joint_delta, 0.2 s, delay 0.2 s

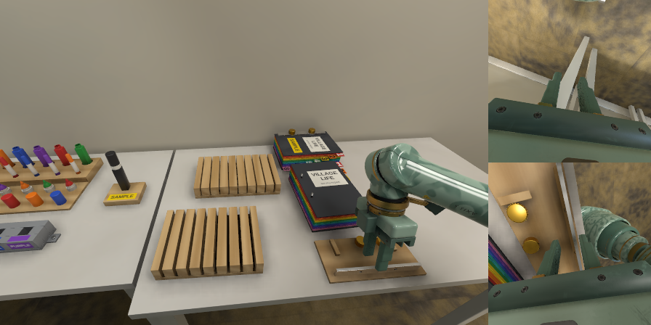R joints 47 68 -43 118 140 -138 14, 348 -347 895, -31 3 -95, -94 12 32, 32. L joints -16 6 -13 119 38 -95 39, 294 149 662, 19 -22 -96, 8 97 -21, 28. Torso joints 288. Base. Head -12 37. Camera 171 -19 1337, 78 -17 -61, -21 -98 0

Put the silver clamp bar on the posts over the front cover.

R377581633630333659424500 B500500500
